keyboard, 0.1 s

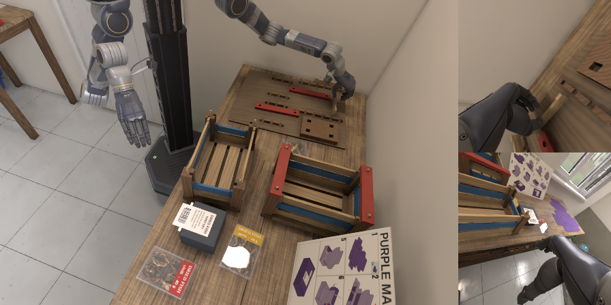R -244 632 581, 0 100 0, 44 0 -90, 96, tips 15 -12 123, 21 106 124, 4 106 125, -13 107 122, -28 104 102. L 560 745 948, 7 97 24, -91 -4 42, 19, tips 15 -30 124, 21 -64 125, 4 -64 126, -12 -64 122, -28 -66 109. Base. Camera 826, 5 78 62, 100 -6 0

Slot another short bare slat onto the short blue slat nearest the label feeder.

L> f12
